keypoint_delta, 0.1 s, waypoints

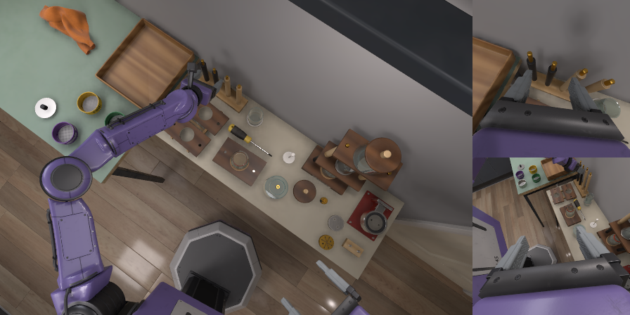R 144 580 -185, -52 67 53, 72 2 69, 94. L -92 866 392, 31 66 69, 91 0 -41, 72. Base. Camera 1794, 0 99 14, 100 0 0

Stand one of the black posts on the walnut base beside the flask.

R500500500 L517536536469498515535499486 B500500500
